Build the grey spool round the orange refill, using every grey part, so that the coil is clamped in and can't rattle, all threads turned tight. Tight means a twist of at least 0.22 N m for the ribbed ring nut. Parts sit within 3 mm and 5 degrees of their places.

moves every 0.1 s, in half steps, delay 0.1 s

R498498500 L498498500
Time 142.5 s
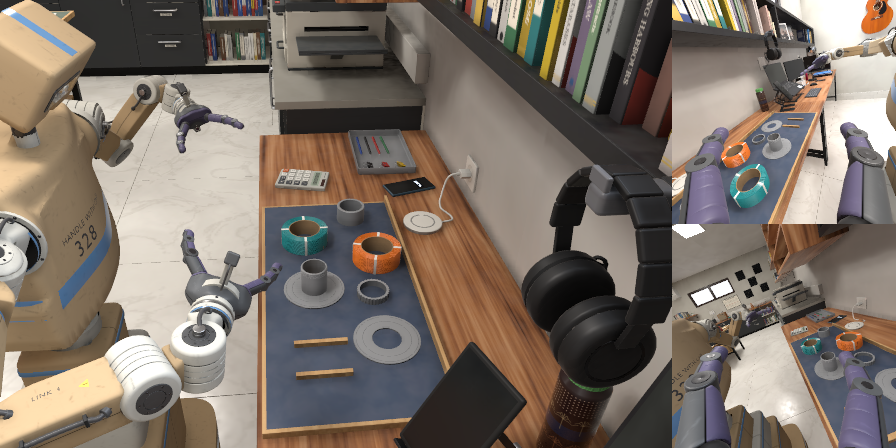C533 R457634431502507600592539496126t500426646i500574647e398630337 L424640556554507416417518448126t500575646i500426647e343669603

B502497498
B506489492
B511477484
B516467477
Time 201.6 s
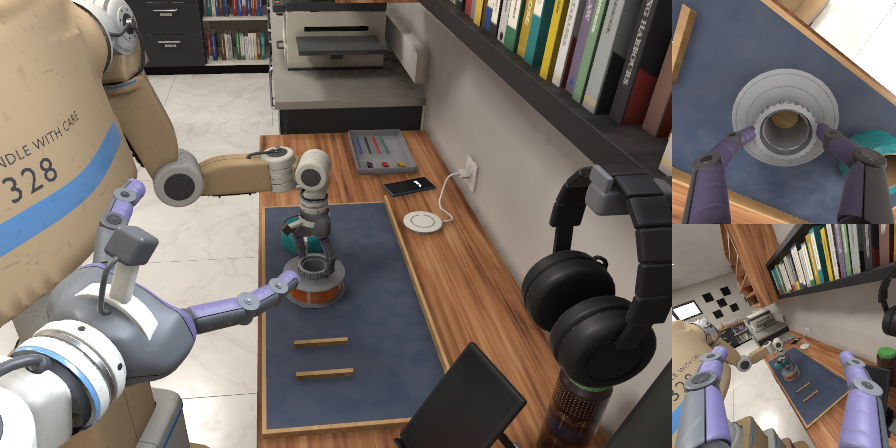C533 R471567345530507595587539470126t500426646i500574647e389570273 L487692502500600501451500587066t500544646i500461646e422630489

L498498501498606501500
L498498501500606500500
L498498501500608500500
L498498501500606500500
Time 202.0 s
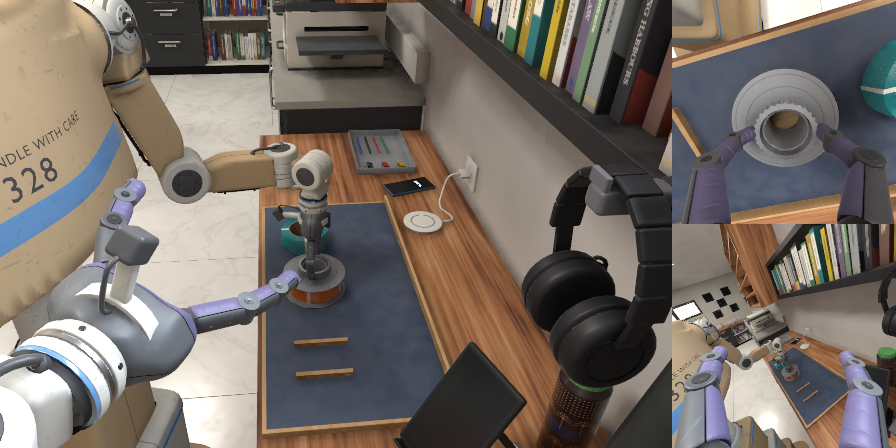C533 R471567345530507595587539470126t500426646i500574647e389570273 L486692502500600500530500595066t500544646i500461646e425629490

L497498503500606500500
L497498503498606501500
L497498503500608500500e511494509
L497498503500608500500e501500502
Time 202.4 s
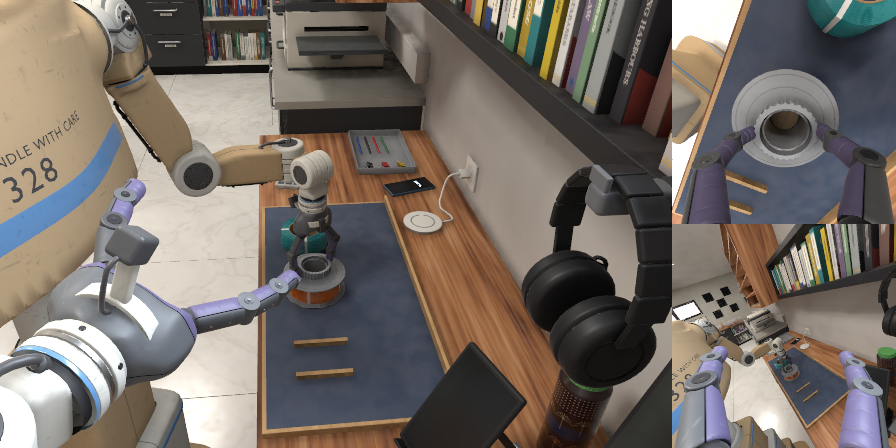C533 R471567345530507595587539470126t500426646i500574647e389570273 L486692502501600500590500544066t500544646i500461646e428628493

L497498503500608500500e503498503
L497498503500606500500e505496509
L497498503500606500500
L497498503500606500500e512490521
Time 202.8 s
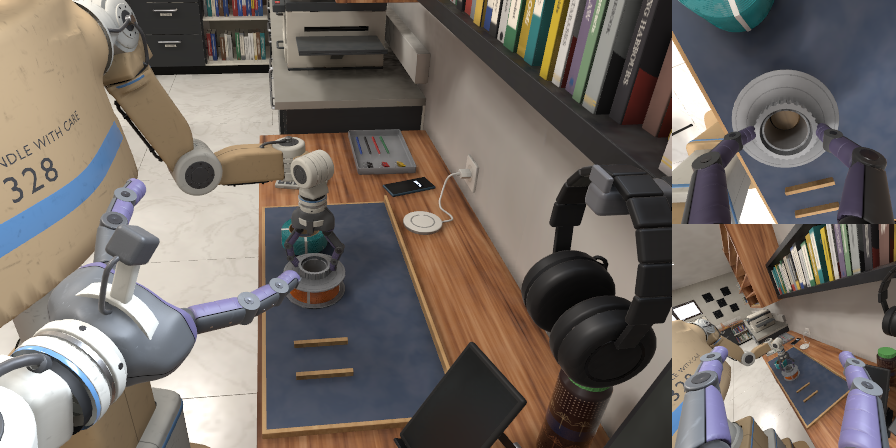C533 R471567345530507595587539470126t500426646i500574647e388570273 L486692503500600500597500475066t500544646i500461646e428627494

L497498505500602500500
L497498505500560500500
L497498503500522500500
hold
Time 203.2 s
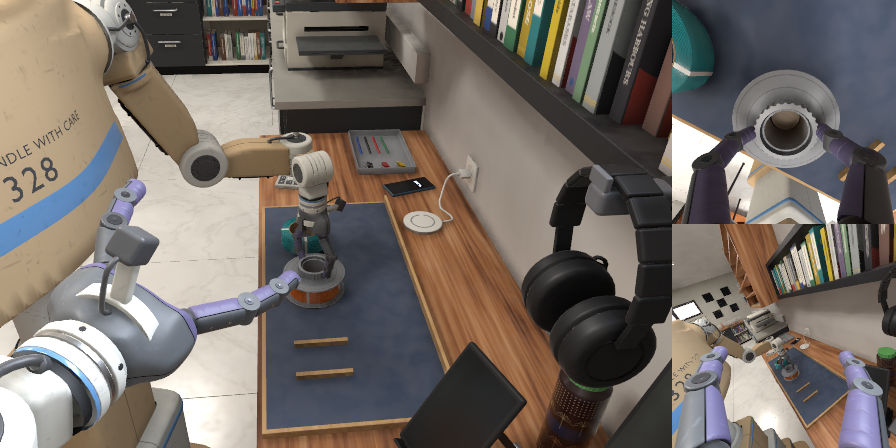C533 R471567345530507595587539470126t500426646i500574647e388570273 L486692503500600500567500425066t500544646i500461646e431625499

hold
Lt500486499i500520497
L497496503t500499500i500500501
Lt500502500i500498500
L499496502500492500500t500503500i500496500
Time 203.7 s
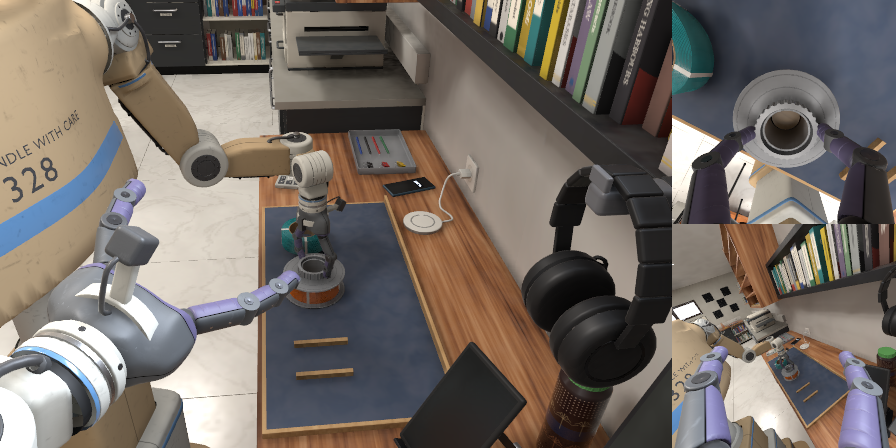C533 R471567345530507595587539470126t500426646i500574647e388570273 L486692503500600500567500426070t500547646i500460647e431625499

L498496501500454500500t500507500i500489500e496508478
L500496500500414500500t500507500i500490500
L498496499500394500500t500503500i500493500
L500496500500392500500t500499500
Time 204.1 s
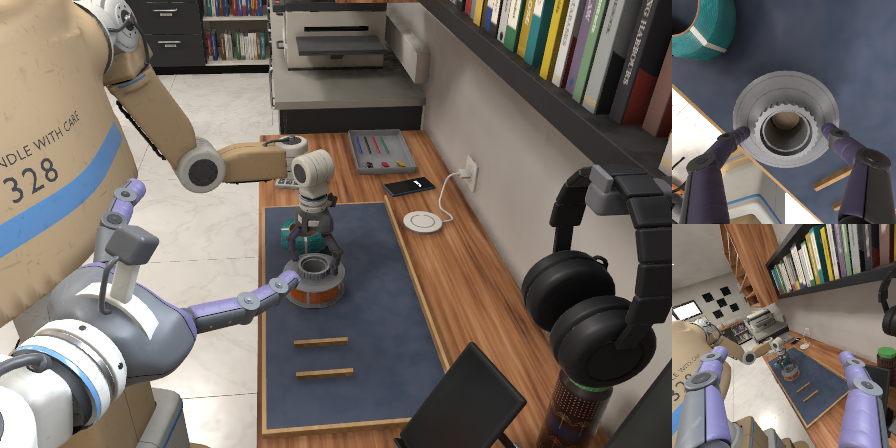C533 R471567345530507595587539470126t500426646i500574647e388570273 L486691503500600500595500470086t500553646i500450647e429627493

L498498501500392500500t500497500
L498498501502392499500
L500496500502394499500
L500498500502394499500
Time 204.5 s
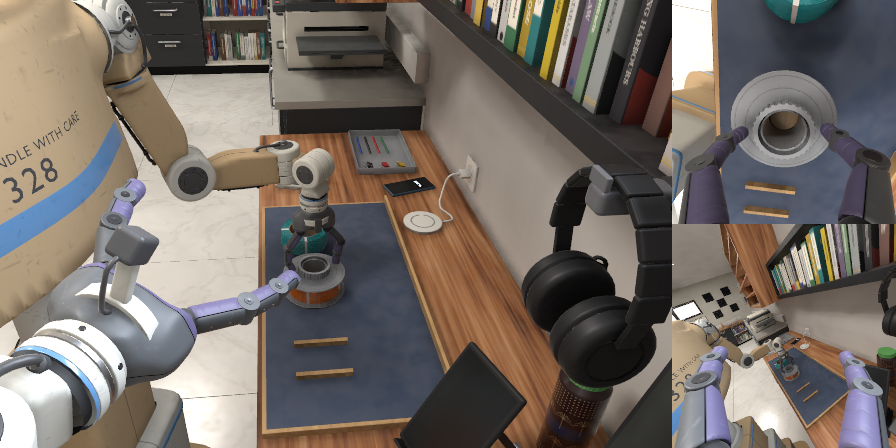C533 R471567345530507595587539470126t500426646i500574647e389570273 L486691503500600500587501549084t500551646i500450647e425629490

L500498500500394500500
L498498501499396498500
L498498501502392499500
L500498500502392499500
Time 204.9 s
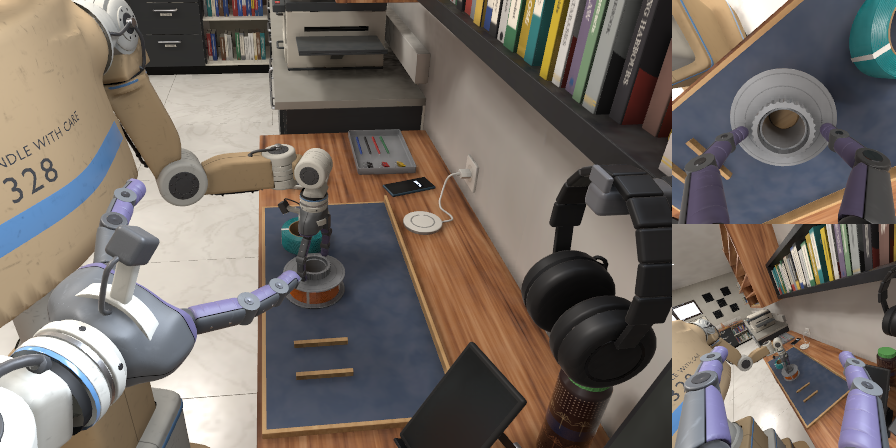C533 R471567345530507595587539470126t500426646i500574647e389570273 L487691502500600500534500594084t500551646i500450647e423630488

L498498501500392500500
L498498501500392500500
L499498502500392500500
L499498502500392500500
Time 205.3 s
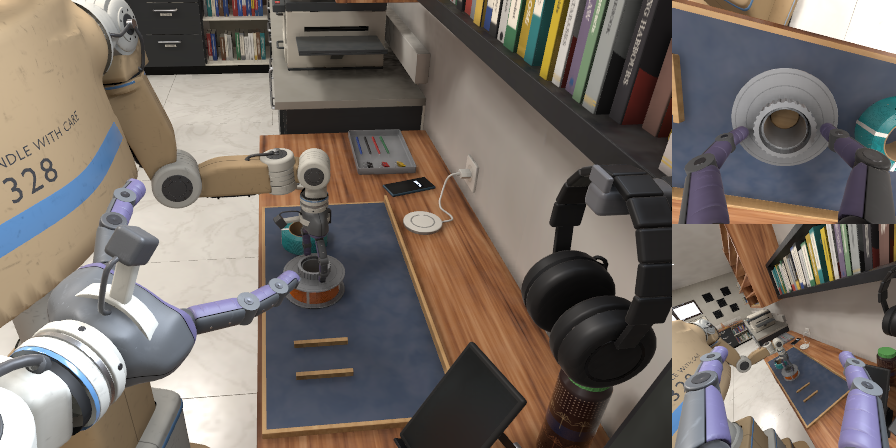C533 R471567345530507595587539470126t500426646i500574647e389570273 L487691502500600500446500584084t500551646i500450647e421631488

L499498502500394500500
L499498502500394500500
L499498502500394500500
L498498501500394500500
